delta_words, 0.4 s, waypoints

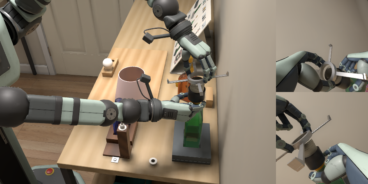R 135 556 624, 66 21 73, 74 1 -67, 29, tips 13 10 104, 12 67 105, 5 37 62, -8 34 55. L 138 474 629, 14 98 -14, -68 20 71, 47, tips 12 -9 104, 20 -69 105, 5 -68 106, -9 -36 46. Base. Camera 1545, -3 64 77, 100 5 0

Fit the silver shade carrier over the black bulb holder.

R right 0 close 1t500499500i500500500m500500500r500500500 L right 2 down 5 near 2 tipaway 1 tipleft 1 close 14t502485498i499507499m500507499r500500500 B500500500
